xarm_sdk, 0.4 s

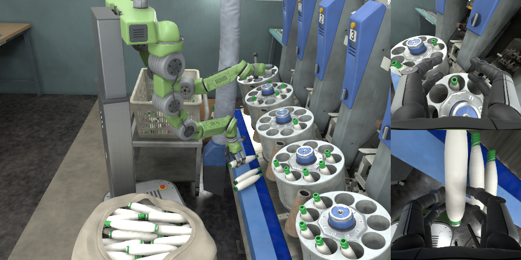R 504 -116 523, 22 -12 -97, 23 -96 17, 33, tips 19 -24 146, 18 25 146, -18 22 145, -18 -24 146. L 752 90 973, 87 43 -23, 48 -83 27, 52, tips 18 35 147, 18 -34 146, -18 -34 147, -18 34 147. Base. Camera -263 -1367 1566, 33 80 -50, 93 -36 3
right.set_servo_cartesian([504.1, -115.8, 523.2, 170.3, -10.5, 15.4])
right.set_gripper_position(222)
right.move_thumb(18.9, -24.3, 145.7)
right.move_index(18.4, 24.5, 146.0)
right.move_middle(-18.4, 21.7, 145.2)
right.move_ring(-18.4, -23.9, 145.7)
left.set_servo_cartesian([752.1, 89.7, 972.7, 130.7, -69.1, 77.4])
left.set_gripper_position(352)
left.move_thumb(18.4, 34.5, 146.7)
left.move_index(18.4, -33.7, 146.4)
left.move_middle(-18.4, -34.2, 146.7)
left.move_ring(-18.4, 34.0, 146.9)
base.move(0.0, 0.0, 0.0)

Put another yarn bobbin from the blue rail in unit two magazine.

right.set_servo_cartesian([492.5, -95.0, 578.3, 184.1, -15.4, 18.3])
right.set_gripper_position(124)
right.move_thumb(18.8, -8.0, 140.1)
right.move_index(18.4, 0.8, 137.1)
right.move_middle(-18.4, 0.9, 137.2)
right.move_ring(-18.4, -0.8, 137.4)
left.set_servo_cartesian([685.0, 82.2, 974.8, 142.5, -63.1, 61.1])
left.set_gripper_position(360)
left.move_thumb(18.4, 35.1, 146.7)
left.move_index(18.4, -34.5, 146.4)
left.move_middle(-18.4, -35.2, 146.7)
left.move_ring(-18.4, 35.0, 146.9)
base.move(-0.1, 0.0, 0.0)
